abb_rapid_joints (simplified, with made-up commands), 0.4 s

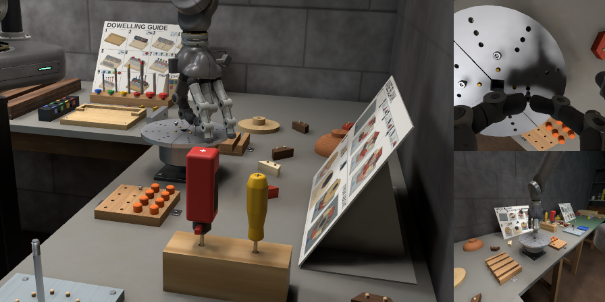R joints -46 31 -17 114 1 42 26, 486 257 142, 3 -1 -100, 96 -26 3, 3, tips 0 -16 158, 30 95 176, 0 11 160, -30 95 176. Torso joints 786. Camera 1241 -630 478, -57 76 -33, 80 61 3
MoveAbsJ [-46.3,30.5,-17.0,113.6,0.7,42.4,26.5], v10, fine, tool0;
g_MoveTo 3.1;
Set_thumb [0.0,-15.9,158.2];
Set_index [30.3,95.2,176.1];
Set_middle [0.0,10.5,159.9];
Set_ring [-30.3,95.3,176.1];
Set_torso [785.7];

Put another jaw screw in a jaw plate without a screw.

MoveAbsJ [-46.0,30.7,-16.7,113.8,1.2,41.7,26.4], v10, fine, tool0;
g_MoveTo 0.0;
Set_thumb [0.0,-9.0,154.1];
Set_index [30.3,94.3,176.7];
Set_middle [0.0,2.1,154.6];
Set_ring [-30.3,94.2,176.7];
